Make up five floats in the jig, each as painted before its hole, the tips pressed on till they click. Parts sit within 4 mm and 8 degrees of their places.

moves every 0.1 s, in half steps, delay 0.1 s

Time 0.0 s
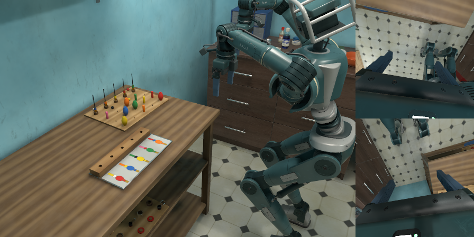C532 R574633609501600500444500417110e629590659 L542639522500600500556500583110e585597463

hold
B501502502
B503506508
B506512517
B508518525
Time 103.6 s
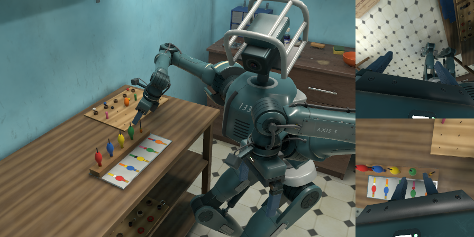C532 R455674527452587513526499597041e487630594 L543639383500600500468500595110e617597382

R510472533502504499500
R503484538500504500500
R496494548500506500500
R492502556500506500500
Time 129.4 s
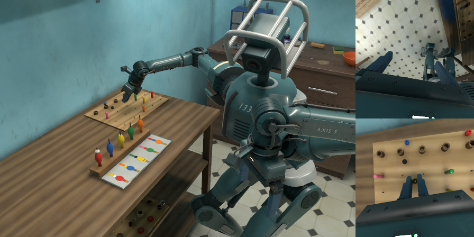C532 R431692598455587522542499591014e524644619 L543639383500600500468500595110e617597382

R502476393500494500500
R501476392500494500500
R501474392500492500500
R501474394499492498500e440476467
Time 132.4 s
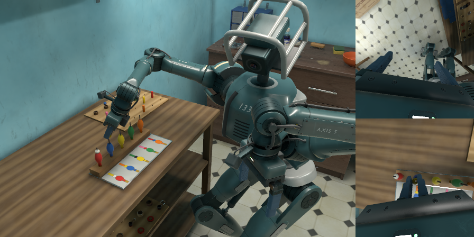C532 R429675498456589509523501597014e473625566 L543639383500600500468500595110e617597382

R497508500
R499512498
R502518499
R503526500
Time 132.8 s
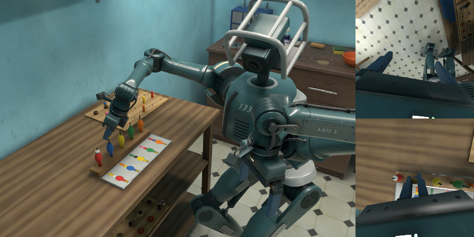C532 R429676498456589509523501597014e473625566 L543639383500600500468500595110e617597382

R501536502500500497500
R500544503e498510501
R500544503
hold
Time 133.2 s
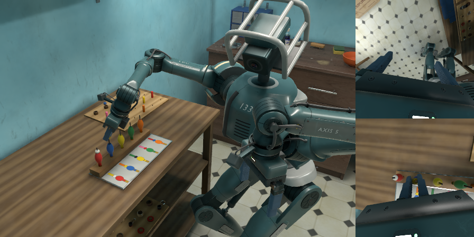C532 R429679498456589509523502597015e473626566 L543639383500600500468500595110e617597382

hold
hold
R501512502
R501506502
R498504501506500498500
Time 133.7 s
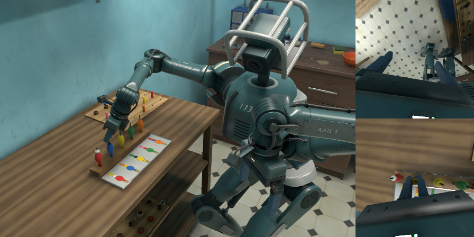C532 R429679498456589509523501597014e473626566 L543639383500600500468500595110e617597382

R498504501511500502500
R500504500516500501500
R501504502520500497500
R501504502525500496500
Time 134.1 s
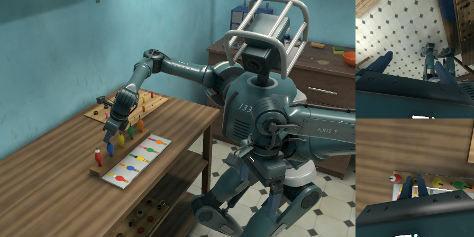C532 R429679498456588515523495597014e472625563 L543639383500600500468500595110e616597382

R500502503525500496500
R500502503523500498500
R501502502520500497500
R500500500516500498500
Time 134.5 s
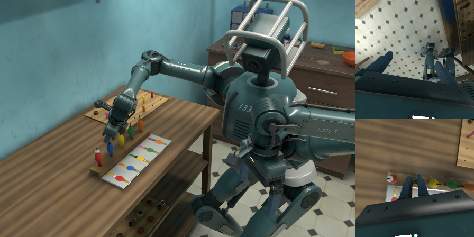C532 R429680499458586530522478595014e471624555 L543639383500600500468500595110e616597382

R500498500512500499500
hold
hold
hold
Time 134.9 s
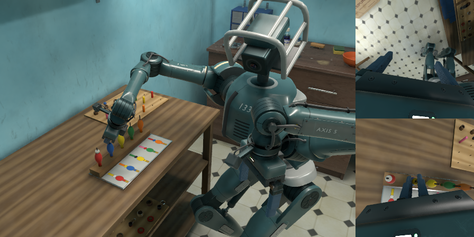C532 R429679499459583538522469593014e471623550 L543639383500600500468500595110e616597382

R498504501
R498508501
R500510500
R500510500
hold
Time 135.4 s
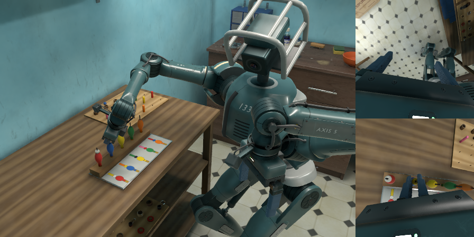C532 R429681499459583537522469593014e470624550 L543639383500600500468500595110e616597382

hold
hold
R500502500
R500500500500500500518
hold
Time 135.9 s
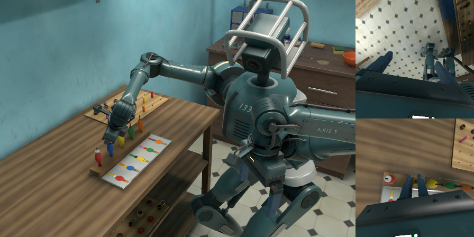C532 R429681499459583538522469592015e470624550 L543639383500600500468500595110e617597382

hold
hold
hold
hold
R506486495
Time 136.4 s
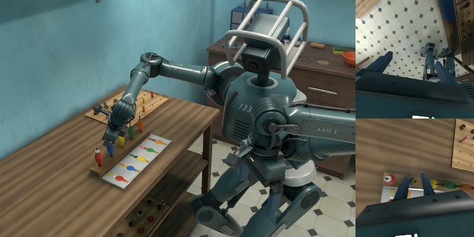C532 R429681499459583538522469592032e470624550 L543639383500600500468500595110e617597382

R513474490
R516466488
R516466495499502498497
R514472512497502500500
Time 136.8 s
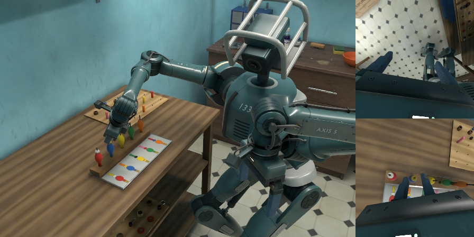C532 R431675497459583538522469592032e471622550 L543639383500600500468500595110e617597382

R508482531
R501492552497502502500
R495502566497504502500
R490512583494506502500
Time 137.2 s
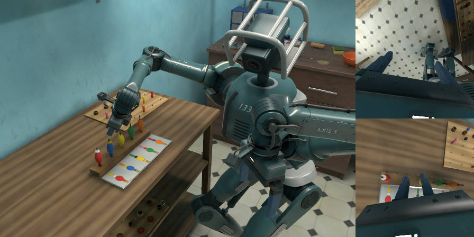C532 R433672505458583536524472593029e472620557 L543639383500600500468500595110e616597382

R486518595492508503500e523510588
R484522602492508503500
R484522605492508503500
R484524605492510503500
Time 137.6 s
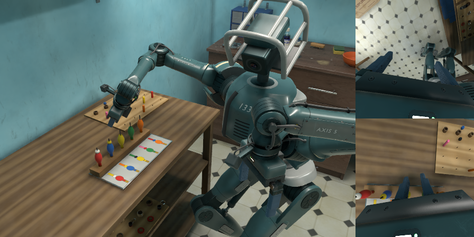C532 R430676526459584534529477593029e477623575 L543639383500600500468500595110e616597382

R484524605491510504500
R484524605489510506500
R484524605491510504500
R484522605491510504500e557520562
